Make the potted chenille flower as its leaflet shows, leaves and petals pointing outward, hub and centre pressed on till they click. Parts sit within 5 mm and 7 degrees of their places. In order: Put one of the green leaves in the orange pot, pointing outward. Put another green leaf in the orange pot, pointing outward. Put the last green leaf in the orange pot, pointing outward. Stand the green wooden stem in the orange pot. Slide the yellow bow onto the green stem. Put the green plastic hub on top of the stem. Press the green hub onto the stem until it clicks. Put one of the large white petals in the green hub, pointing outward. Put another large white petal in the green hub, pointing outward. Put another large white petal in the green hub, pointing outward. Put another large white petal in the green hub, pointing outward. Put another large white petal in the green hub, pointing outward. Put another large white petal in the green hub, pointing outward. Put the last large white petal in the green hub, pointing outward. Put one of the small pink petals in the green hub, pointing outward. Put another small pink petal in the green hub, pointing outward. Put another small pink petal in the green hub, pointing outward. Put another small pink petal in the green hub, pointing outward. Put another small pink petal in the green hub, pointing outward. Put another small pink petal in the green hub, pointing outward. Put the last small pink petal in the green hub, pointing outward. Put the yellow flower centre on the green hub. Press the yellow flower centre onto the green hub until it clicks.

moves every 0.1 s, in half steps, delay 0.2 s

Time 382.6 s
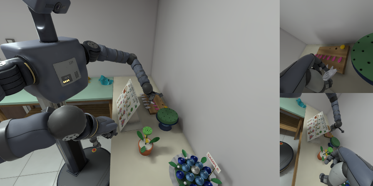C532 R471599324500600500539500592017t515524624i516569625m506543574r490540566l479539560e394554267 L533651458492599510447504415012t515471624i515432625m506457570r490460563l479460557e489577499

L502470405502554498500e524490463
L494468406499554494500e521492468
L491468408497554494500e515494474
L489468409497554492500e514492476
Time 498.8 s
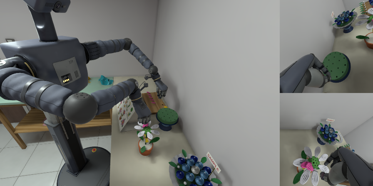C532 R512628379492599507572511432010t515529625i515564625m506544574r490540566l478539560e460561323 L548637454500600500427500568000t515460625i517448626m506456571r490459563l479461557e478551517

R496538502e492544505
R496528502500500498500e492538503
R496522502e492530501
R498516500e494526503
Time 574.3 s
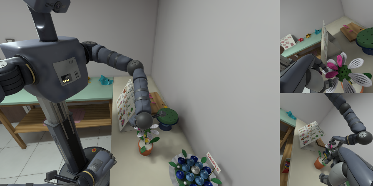C532 R471637323516591539535458583018t515524624i515570625m506544574r490540566l478539559e393562268 L509638376510599512540507409011t515472624i515434625m506457572r490459565l478461558e498563415

L499478526485480493500r500500501e526472554
L500484540479464492500
L504486542481450490500
L510490537485442491500
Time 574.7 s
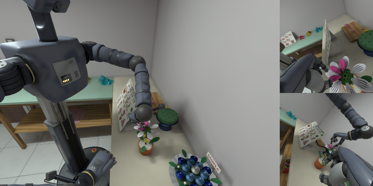C532 R471637323516591539535458583018t515524624i515570625m506544574r490540566l478539559e393562268 L508633377512599508543502410011t515472624i515434625m506457574r490460566l479461559e502558423

L515490529489438491500e514494561
Re504496500 L517492524493438493500e508494557
L518492520495438492500e507498548
L518496520495438494500e505496546
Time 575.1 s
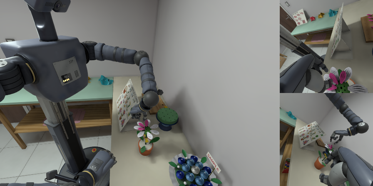C532 R472637323516591539535458583018t515524624i515570625m506544574r490540566l478539559e393562268 L510630385518598500574487434011t515472624i515434625m506457574r490460566l479461559e507555439

L518496522497438494500
L520494520499438494500
L520496518499438494500
L522496516499438494500
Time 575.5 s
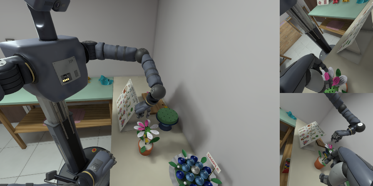C532 R471637323516591539535458583018t515524624i515570625m506544574r490540566l478539559e394561268 L514628390522597507595480475011t515472624i515434625m506457574r490460566l479461559e508554450

L522496516500438496500e498496542
L522496516500436496500e498488538
L522496516502436496500
L522496518502438496500
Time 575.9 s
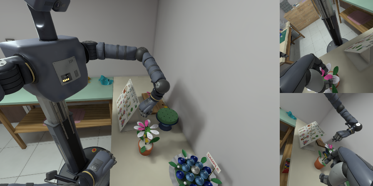C532 R471637323516591539535458583018t515524624i515570625m506544574r490540566l478539559e394561268 L518628394520596517595476521011t515472624i515434625m506457574r490460566l479461559e508555459

L522498518502438498500
L524498518502438498500
L524500520502438498500e492490539
L524500522502438498500e492488537
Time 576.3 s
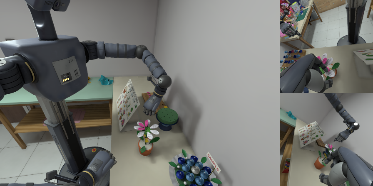C532 R471637323516591539535458583018t515524624i515570625m506544574r490540566l478539559e394561268 L524627399511596527570473567011t515472624i515434625m506457574r490460566l479461559e507553468

L523500524500436498500e490490541
L523502526500436498500e488492541
L523504528500438500500e486492540
L523504528500438500500e488492535
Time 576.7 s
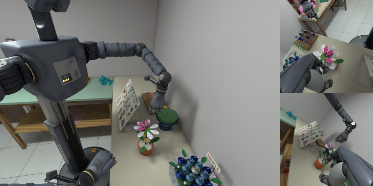C532 R471637323516591539535458583018t515524624i515570625m506544574r490540566l478539559e394561268 L528627403498595530531472591011t515472624i515434625m506457574r490460566l479461559e505551476

L523506530500438498500e486488536
L521508532500436498500
L522508534500436498500
L522510538500438498500
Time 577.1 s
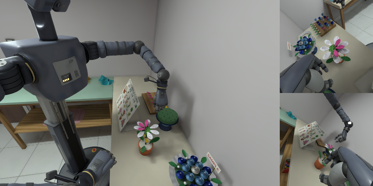C532 R471637323516591539535458583018t515524624i515570625m506544574r490540566l478539559e394561268 L533628409485595526486472595011t515472624i515434625m506457574r490460566l479461559e502549485

L520512540498438498500
L518514540498436498500
L519516544498436496500
L519518546497438494500e483496528
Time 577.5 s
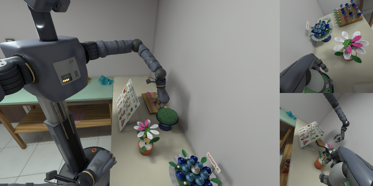C532 R471637323516591539535458583018t515524624i515570625m506544574r490540566l478539559e394561268 L537630417476596516443473578011t515472624i515434625m506457574r490460566l479461559e498548493

L517522550499438494500e484496524
L517524552499436494500
L516526555499436492500
L514528559499438490500
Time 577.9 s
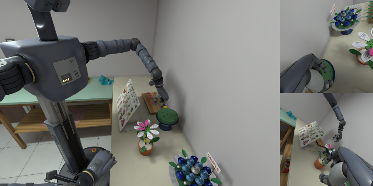C532 R471637323516591539535458583018t515524624i515570625m506544574r490540566l478539559e394562268 L542634427475597502413477544011t515472624i515434625m506457574r490460566l479461559e494548499

L512530561501438490500
L513530563503438490500
L511530563503438490500
L509530565505438489500e498510502
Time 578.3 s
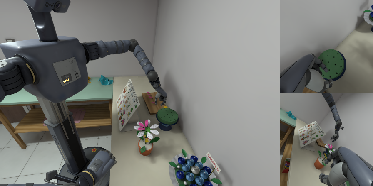C532 R471637323516591539535458583018t515524624i515570625m506544574r490540566l478539559e394562268 L545641439483598492401483499011t515472624i515434625m506457574r490460566l479461559e491551504

L507530568507438489500
L507528568507440489500
L501528572507440489500
L500528576509442489500
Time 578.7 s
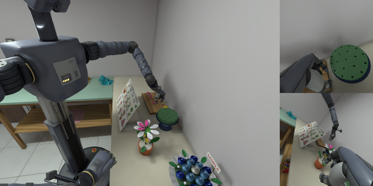C532 R471637323516591539535458583018t515524624i515570625m506544574r490540566l478539559e394562268 L548647454496599490412492454011t515472624i515434625m506457574r490460566l479461559e490555505

L494526583511444489500
L491526585513444491500e503512494
L487526588513444493500e505510491
L487526586512446495500e503518492
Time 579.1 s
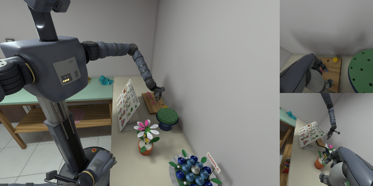C532 R471637323516591539535458583018t515524624i515570625m506544574r490540566l478539559e394562268 L548653471507600497439502420011t515472624i515434625m506457574r490460566l479461559e490559504

L489530584508444497500e505520489
L488534580504442502500
L489538571498442504500
L492540563494444505500
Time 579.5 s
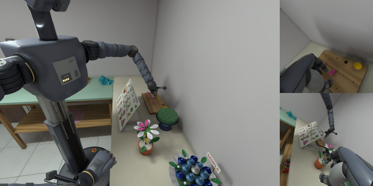C532 R471637323516591539535458583018t515524624i515570625m506544574r490540566l478539559e394561268 L545659490510599509478511403011t515472624i515434625m506457574r490460566l479461559e491562503

L496548543494460503500
L498548522494478501500
L499530508
L500510502500498500500
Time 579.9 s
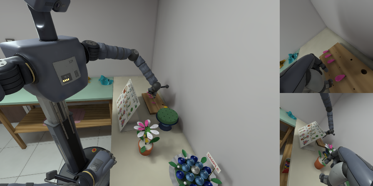C532 R471637323516591539535458583018t515524624i515570625m506544574r490540566l478539559e394561268 L543669504503600508516508402011t515472624i515434625m506457574r490460566l479461559e492569499

hold
hold
L500520502500502502500t499503500i500497500
L502542504500504502500
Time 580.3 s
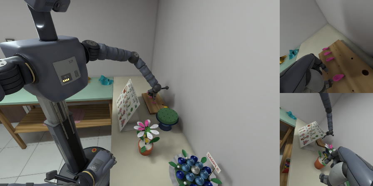C532 R471637323516591539535458583018t515524624i515570625m506544574r490540566l478539559e394561268 L543673504503600507521506402011t515472624i515434625m506457574r490460566l479461559e492572497

L502550504t500503500i500498500
L500546504500502500500e505528471
L500536504
L500526502
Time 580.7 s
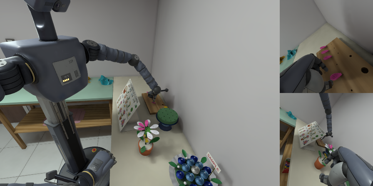C532 R471637323516591539535458583018t515524624i515570625m506544574r490540566l478539559e394561268 L544680505502600507519507402016t515475625i515431625m506457574r490460566l479461559e493577493

hold
L500504500
hold
hold
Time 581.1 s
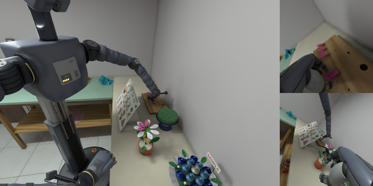C532 R471637323516591539535458583018t515524624i515570625m506544574r490540566l478539559e394561268 L544686506502600507518507402016t515475625i515431625m506457574r490460566l479461559e493581489

Lt500495500i500505500
Lt500494500
Lt500494500i500506500
Lt500495500i501506500
Lt500495500i501506500
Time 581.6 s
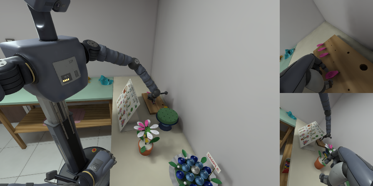C532 R471637323516591539535458583018t515524624i515570625m506544574r490540566l478539559e394561268 L544686506502600507518507402011t515472625i515435626m506457574r490460566l479461559e493582489

Lt500499499i500502499
Lt500497499i500503499m500500499r500500498l500500499
Lm500500498l500500498
Lt500495499i500504499m500500497r500500497
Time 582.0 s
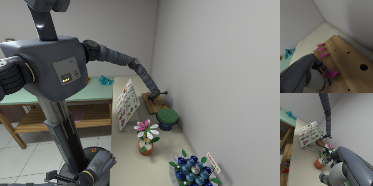C532 R471637323516591539535458583018t515524624i515570625m506544574r490540566l478539559e394561268 L544686506502600507518507402006t515469625i515438626m506457574r490460566l479461559e493582489

Lt500496499
hold
L500498500
L500490500
L500482500
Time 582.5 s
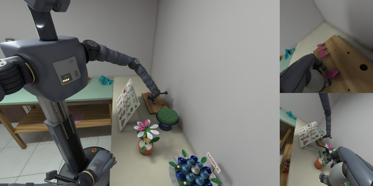C532 R471637323516591539535458583018t515524624i515570625m506544574r490540566l478539559e394561268 L544686506502600507518507402005t515468624i515439626m507456571r490460563l479461557e494582489

L500480500
L500478498500502500500
L499476486502512498500
L499472474502524496500
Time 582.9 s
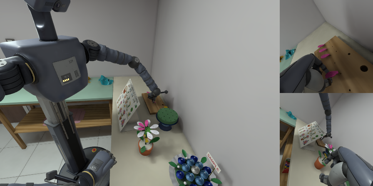C532 R471637323516591539535458583018t515524624i515570625m506544574r490540566l478539559e394561268 L544684506502600507518507402005t515468624i515439626m507456571r490460563l479461557e493579491

L500464458502538496500
L500452446504548496500
L502444439502556496500
L502440439502558496500
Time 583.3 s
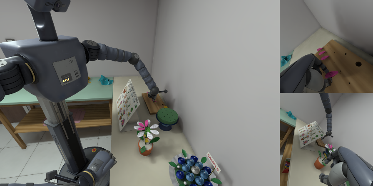C532 R472637323516591539535458583018t515524624i515570625m506544574r490540566l478539559e394561268 L544677500506600508501508400005t515468624i515439625m507456571r490460563l479461557e493573496

L506436439502558498500
L508434439502558502500
L510432443505558508500
L512430444509558511500
